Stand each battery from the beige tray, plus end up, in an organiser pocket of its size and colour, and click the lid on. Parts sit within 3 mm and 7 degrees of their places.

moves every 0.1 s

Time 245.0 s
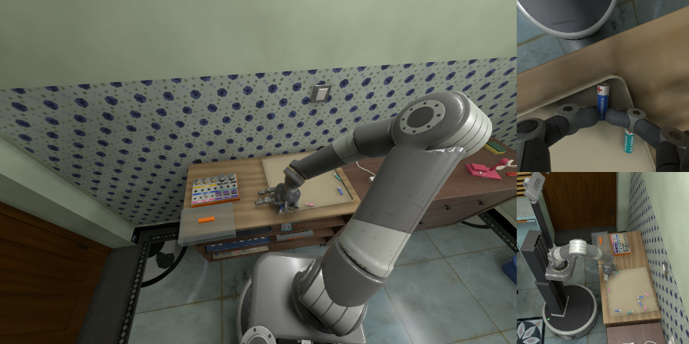C551 R529698354489599503404489525007t500483658i530621660m500513660r470620660e578548313

Rt500501500i500497503r500497502
Ri500496503
R500499507i500499500r500498502
R501499518i500501499
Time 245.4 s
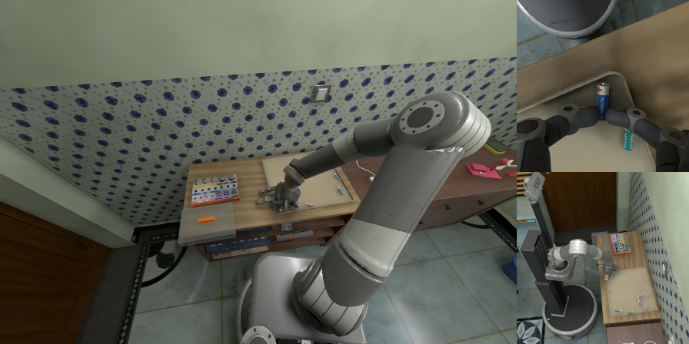C551 R529697356490599503404489525007t500483658i530618662m500513660r470618662e578549313

R501499528i500499500
R501500532t500501499e509515513
R501500534i500498501
R502500534
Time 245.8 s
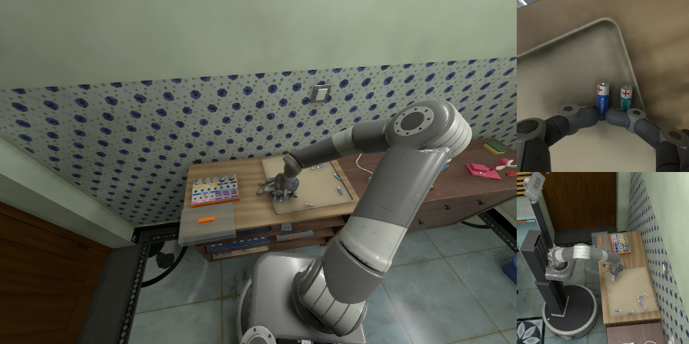C551 R530698370489599503404489525007t500483658i530617663m500513660r470618663e582555318

R501500534
R501500534
R501500530
R501500524
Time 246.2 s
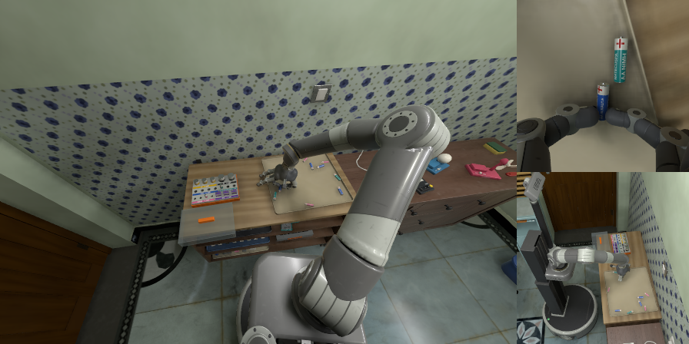C551 R530698384489599503404489525007t500483658i530617663m500513660r470618663e582561324

R501500516
hold
hold
hold
